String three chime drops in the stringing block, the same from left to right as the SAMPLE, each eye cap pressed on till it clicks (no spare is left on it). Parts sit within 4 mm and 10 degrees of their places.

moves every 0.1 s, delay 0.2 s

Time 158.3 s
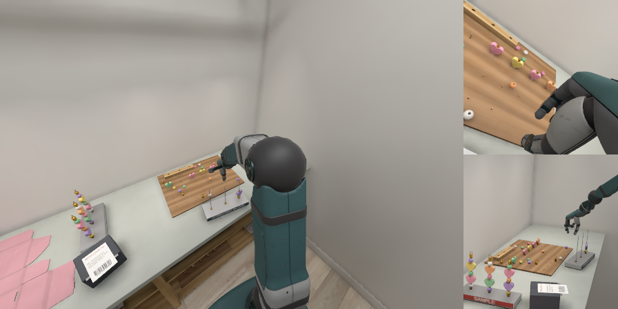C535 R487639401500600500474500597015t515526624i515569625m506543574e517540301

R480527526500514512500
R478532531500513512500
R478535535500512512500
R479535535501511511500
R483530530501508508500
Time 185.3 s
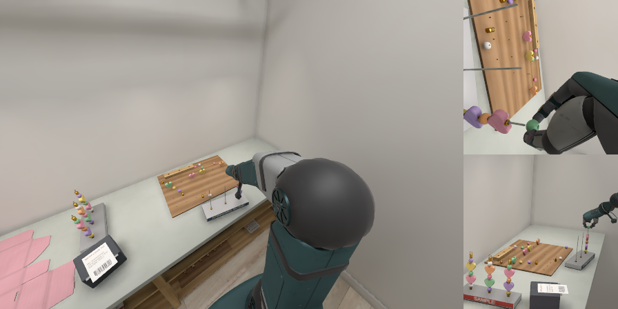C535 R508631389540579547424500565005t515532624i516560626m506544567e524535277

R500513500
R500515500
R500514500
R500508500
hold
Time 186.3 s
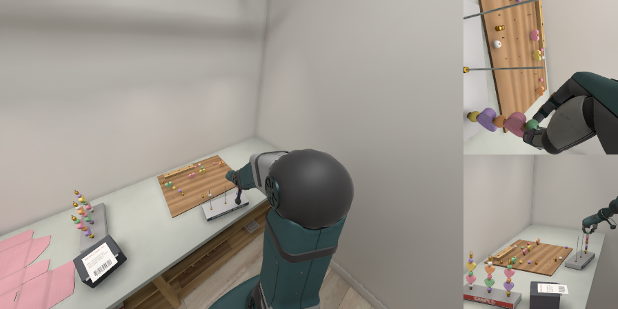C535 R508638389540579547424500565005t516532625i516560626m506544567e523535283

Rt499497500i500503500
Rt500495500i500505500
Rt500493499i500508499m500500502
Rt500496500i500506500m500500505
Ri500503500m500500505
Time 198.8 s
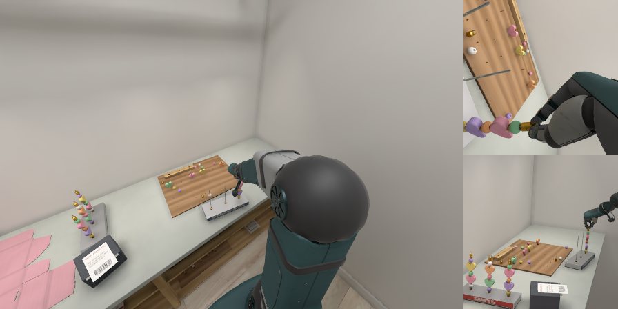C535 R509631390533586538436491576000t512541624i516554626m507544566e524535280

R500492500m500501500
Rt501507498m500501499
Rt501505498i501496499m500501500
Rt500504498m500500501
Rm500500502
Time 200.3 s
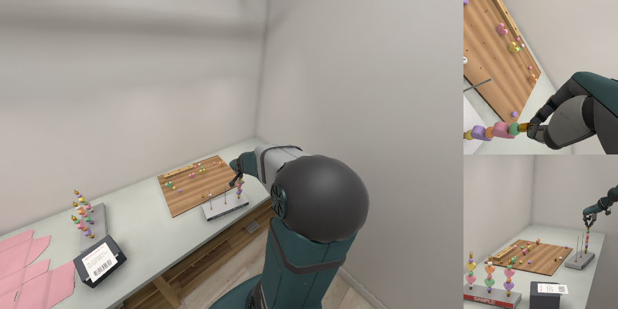C535 R509629390525594522451493587000t514540624i517553626m507544567e524535279

R502500501495514511500
R502499501496515511500
R502499501497513510500
R502499501498511508500
R502500500498507505500
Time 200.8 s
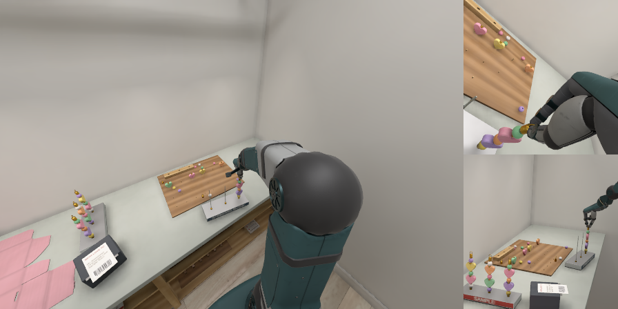C535 R509629390509599508476494597000t514540624i517553626m507544567e524535281

hold
hold
hold
R500500500500504503500
R501500500499507505500
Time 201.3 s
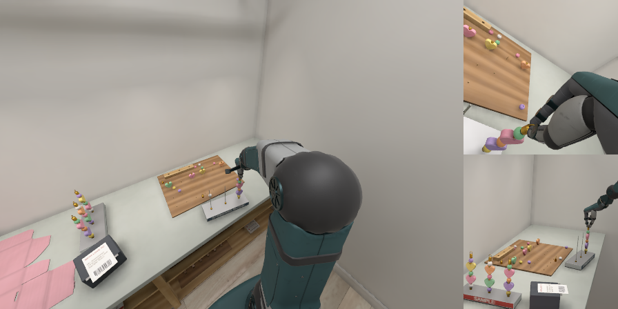C535 R510629390504600506485495599000t514540624i517553626m507544567e524535282

R501500500499509506500
R501500500499508506500
R501500500500505504500
hold
hold
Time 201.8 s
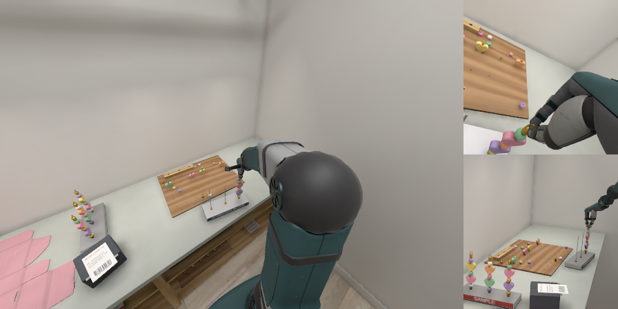C535 R510629390495600504497495600000t513540624i517553626m507544567e524535282

hold
R500502500
R500504500t500503499i500497499m500500501
R500504500t500501500i500499500
Rt500499500i500501500m500500499
Rt500497500i500503500m500500499
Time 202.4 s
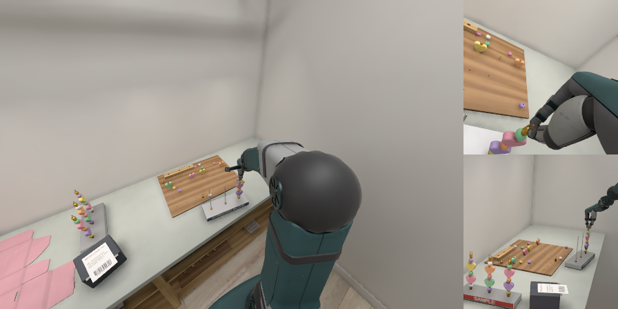C535 R510630390495600505497495600000t513540624i517553626m507544567e524535282

Rt500495500i499506500
Rt501489500i498512499m500499503
Rt502492500i499509499m500499505
Rm500500505
Rm500499503
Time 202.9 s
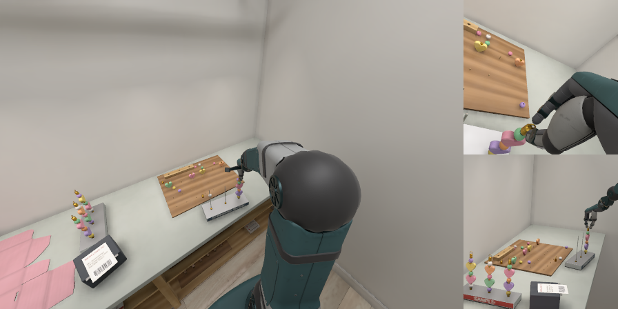C535 R510630390495600505497495600002t513534624i516559626m507544567e524535282

Rm499500502
R499499500t500496501i499504501m499500502
R494492501500497499500
R487487502500493497500t500497500i500503500m500500501
R477492504500488495500
R470502505500485493500
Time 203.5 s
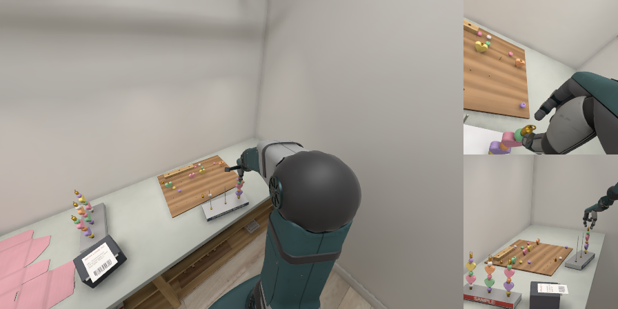C535 R509629390495600505496495600014t515527625i515568626m506543574e524535282

R465509506501483493500
R464511506502482493500
R463513505502482493500
R463514504503482493500
R462514504503482493500
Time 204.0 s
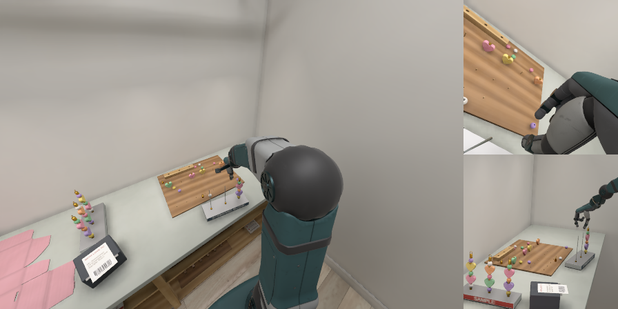C535 R495630393506600506470496595015t515526624i516568625m506543574e521536287

R462514504504482493500
R461514505504483493500
R461514504505483494500
R460514504506483494500
R459515504506483494500
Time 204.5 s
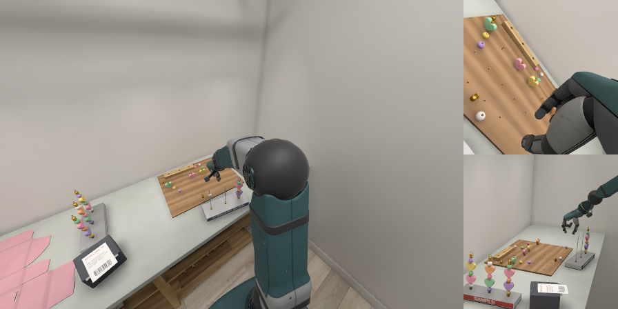C535 R477637396516598515441497581015t515525624i516568625m506543574e515539297

R458516505506483494500
R458518504507483494500
R457519504508483494500
R456520504509483495500
R455523505509484495500
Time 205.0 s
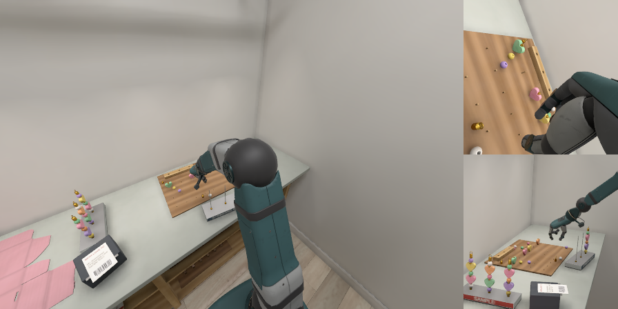C535 R457645399520593530419498559015t515525624i516568625m506543574e506544306

R453526505509484495500
R452528505510484496500
R453529505511485497500
R461526504509488498500
R470520503507491498500
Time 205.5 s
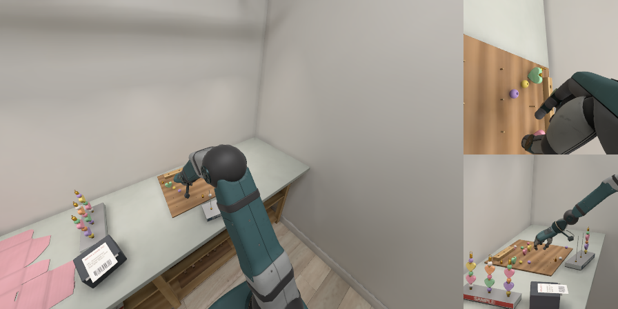C535 R435657403517585550406500533015t515525624i516568625m506543574e493554315

R483511501
R493504499
hold
hold
hold
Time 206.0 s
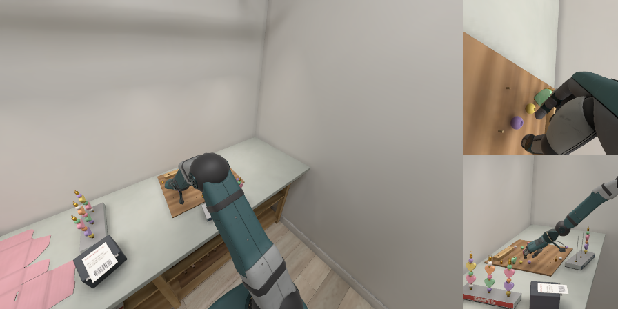C535 R422665405513579560402500520015t515525624i516568625m506543574e485562320

hold
R500507501
R499514501
R499517501
R500514500
R500508499
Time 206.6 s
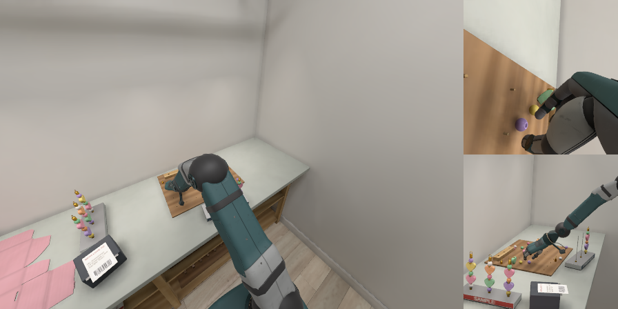C535 R421668405512579560402500520015t515525624i516568625m506543574e484563321

R500503500
hold
Rt500505500i499496500
hold
Ri500496500
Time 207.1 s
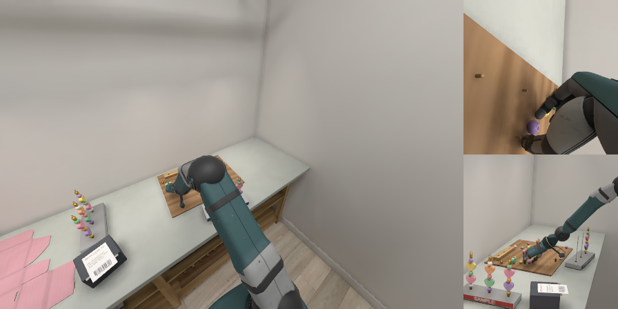C535 R421672405512579560402500520015t515526624i516568625m506543574e483565323

Rt500504500i500495500
hold
Rt500503500i500495500
Rt501500500i500498500
Rt501503499i501496499m500500498
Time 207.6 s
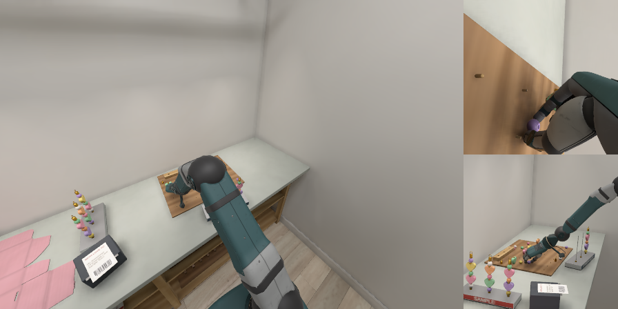C535 R421672405512579560402500520006t515531624i515563626m506543574e483565323

Rm500500497
Rt500506499i501495499m500500497
Rm500500497
Rm500500497
hold
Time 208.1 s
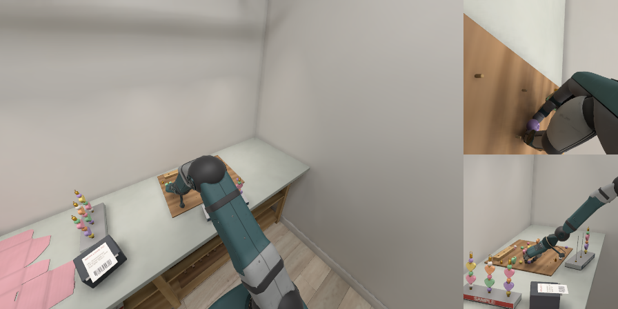C535 R421672405512579560402500520005t515532624i516561626m506543571e483565323

R500499500
R500489500t501505499m500500499
R502478499
R514469495500501500500m500500499
R528468490500503500500i500495498
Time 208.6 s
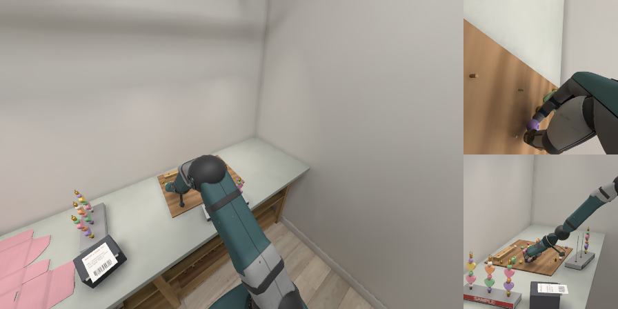C535 R421669405512579560402500520005t515532625i516561626m506544568e484565322

R538468487500504500500t501506498m500500499
R542469486500504500500
R543470486500505500500i501495499m500500499
R544471486500505500500t501505499
R546473485499505499500
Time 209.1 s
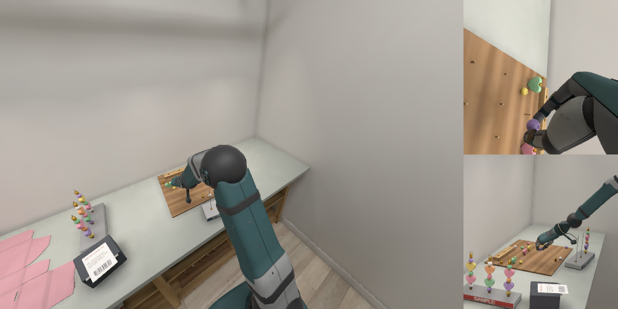C535 R437653399515579560403499525005t515532624i515561625m506544567e495551312

R547474485499506499500
R548476485499507500500
R549478485500507500500
R550480485500507499500
R550482485500508499500
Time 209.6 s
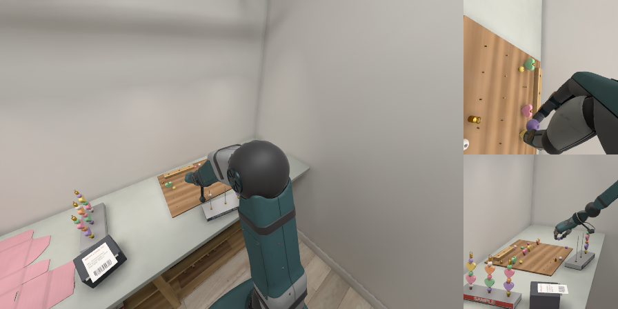C535 R460640391521579558406499535005t515532624i516561626m506544567e510540297

R550484485499509500500
R549485485499509500500
R543488487499508499500
R533491491500506499500
R520495496500504499500
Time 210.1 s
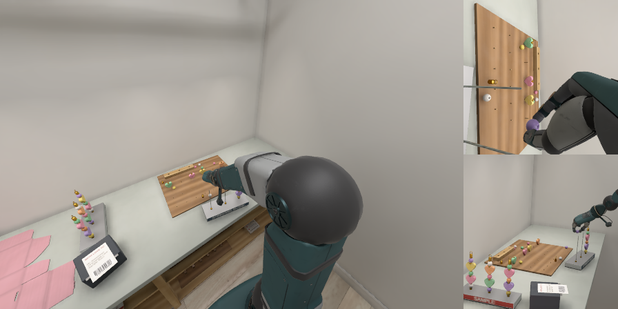C535 R483631382529579554412499548005t515532624i516561626m506544567e522535279

hold
hold
hold
hold
hold
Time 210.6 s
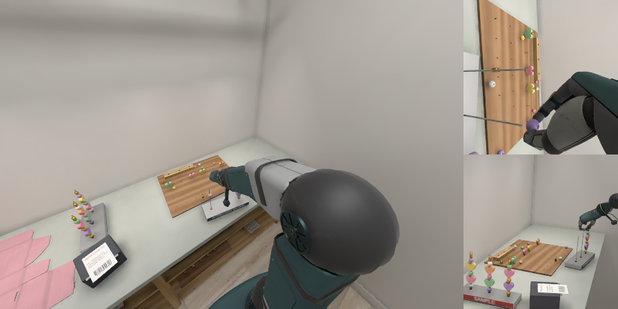C535 R490629380531579553414500551005t515532624i516561626m506544567e525535272

R501503500
R501505500
R501507500
R500508500
R500515500
R500523500
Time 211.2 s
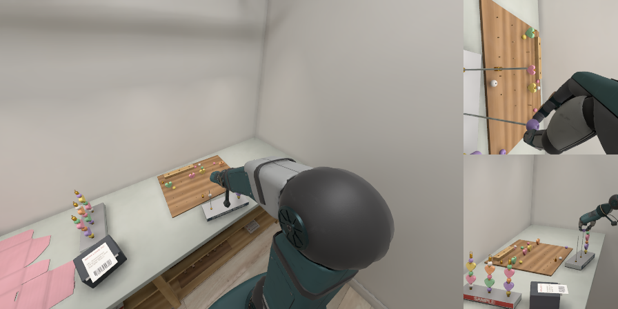C535 R490630380532579553414500551005t515532624i516561626m506544567e524535273

R500533500
R500539500
R499542500
R499542500
R500540500
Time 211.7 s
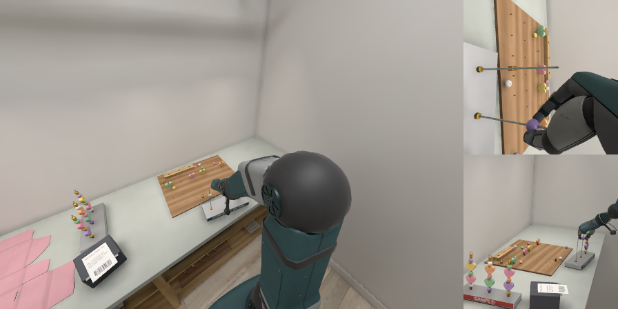C535 R491642380532579553414500552005t515532624i516561626m506544567e520536284

R500536499
R500527499
R499518499
R500509500
R500503500
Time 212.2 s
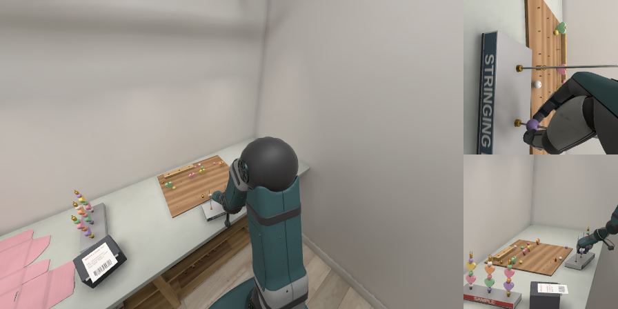C535 R491663380532579553414500551005t515532624i516561626m506544567e514541302

hold
hold
Rt500503499i500497499
Rt499500500i500499500
Rt500498500i500502500
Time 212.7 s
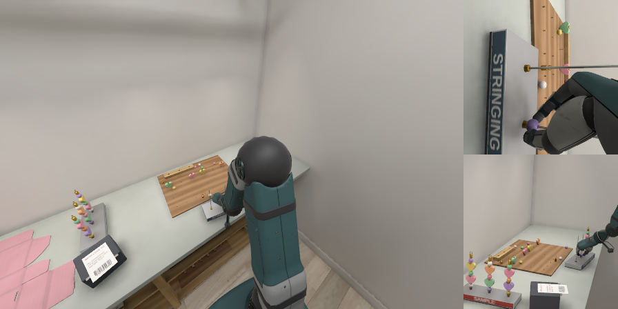C535 R491665380532579553414500551005t515532624i516561626m506544567e513542304

Rt500496500i500504500
Rt501493500i500508500m500500502
Rt500495500i499506500
Rm500500502
Rm500500502
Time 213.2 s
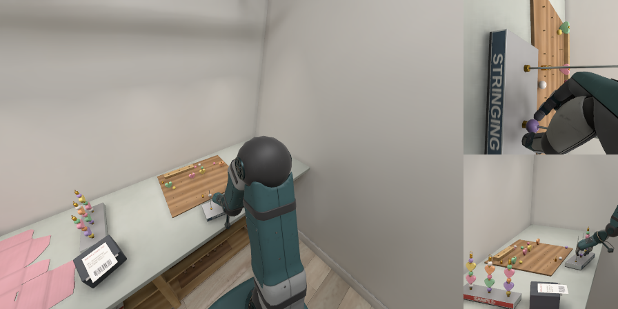C535 R491665380532579553414500551014t515526625i516567626m506544568e513542304

R500493500m500500502
R500480500i500499500m500500502
R500464499m500500502
R500452499m500500502
R500445500m500500502
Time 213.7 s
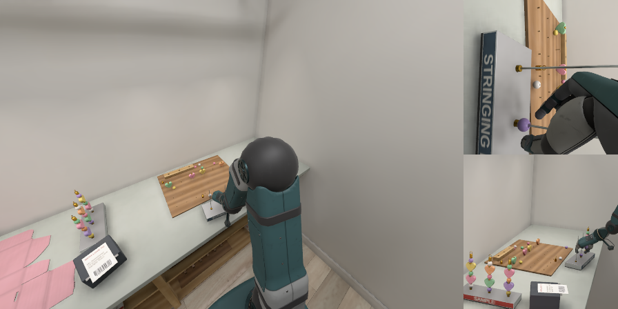C535 R491660380532579553414500551016t515525625i515569626m506543571e514540301

R500443501m500500502
R494448504498500501500t500504499i500495499
R484457507496500502500t501506499i501493499m500500499
R471475513493500504500t500503499i500497499m500500501
R459496518491501506500t500500501i500502500
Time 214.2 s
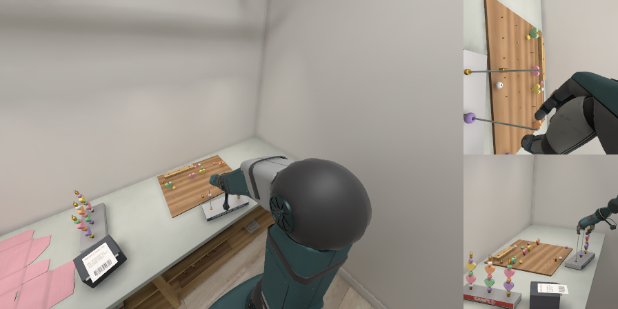C535 R489635381531579552414500551015t515525624i515567626m507543573e523535278

R452513521489502507500
R449519521489503507500
R449520520490504507500
R449520520490505507500
R449521520490507508500
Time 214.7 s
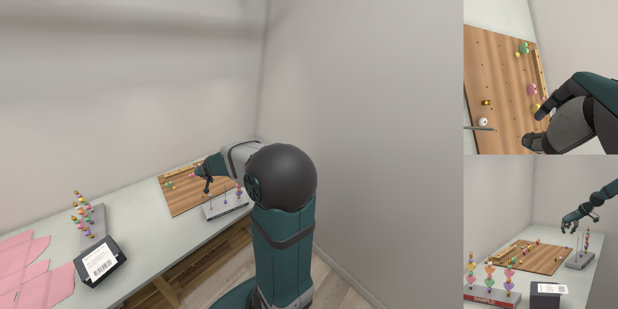C535 R467634390524590536416501554012t515528625i515566625m507543574e516537290

R449521520491508508500
R449521520491509509500
R449521520491510509500
R450522520491511509500
R450522520492512509500
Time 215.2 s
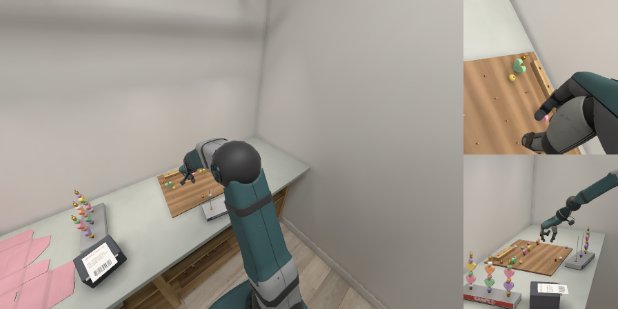C535 R442645400515597516424501565012t515528625i515566625m507543574e501547309

R450521520493512510500
R451521520493513510500
R456519518494512510500
R464516515495510508500
R476511509498507506500
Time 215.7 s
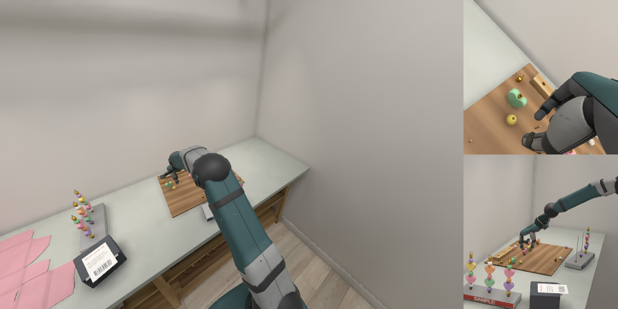C535 R419655409503600501438501578012t515528625i515566625m507543574e486564324

R489506504
R497501501
hold
R500500500500500500500
hold
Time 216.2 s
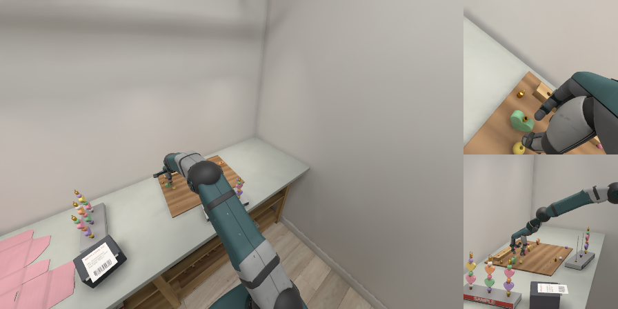C535 R408659413494600496446500584012t515528625i515566625m507543574e481574328

hold
R494504503
R488509505500499500500
R488514505
R492514504
R497513502
R499513500
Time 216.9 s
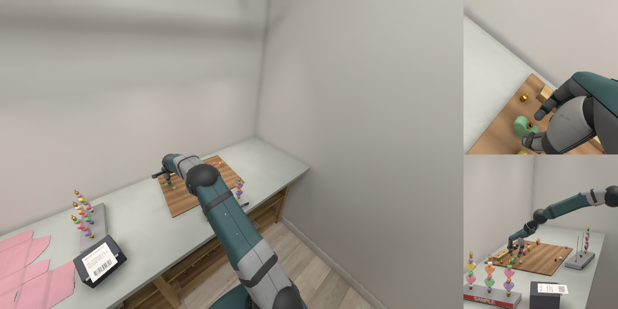C535 R405662414495600496445501584012t515528625i515566625m507543574e478579330

R500509500
hold
R500500500
Rt500507499i500496500
hold
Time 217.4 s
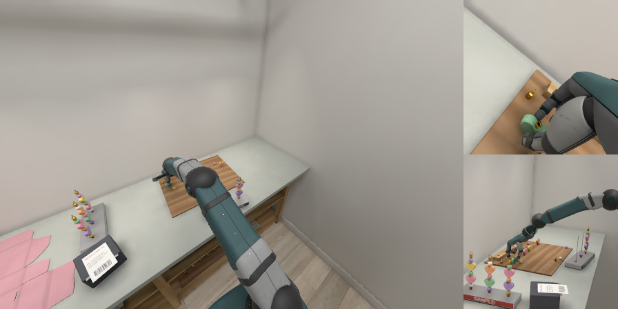C535 R404668415494600496445500583012t515528625i515566625m507543574e477582331

Ri500496500
Rt500504500i500496500
Rt500498500i500496500
Rt500498500i500496500
Ri501495500
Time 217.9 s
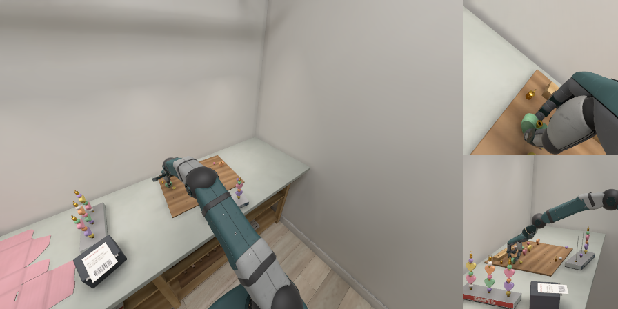C535 R404668415494600496445500583003t515534624i516561625m507543574e477582331

Ri501495500
Rt500501500i500499500
Rt500506499i500496498m500500498
Rm500500497
Rt500506499i501494498m500500497
Rm500500497
